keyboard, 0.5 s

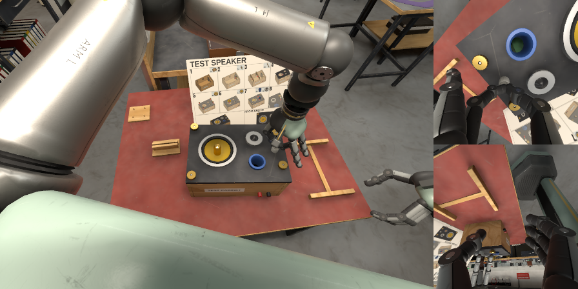R 429 509 147, -57 82 7, -12 1 -99, 70, tips 0 -45 145, 23 44 147, 0 43 147, -23 43 147. L 183 493 311, -1 100 0, -80 -1 60, 0, tips 0 7 143, 23 -85 142, 0 -3 144, -23 -87 142. Base. Camera 1472, 0 85 53, 100 0 0

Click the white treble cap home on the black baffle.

L> f2 thumb 0 -1 0 index 0 1 1 middle 0 1 0 ring 0 2 1
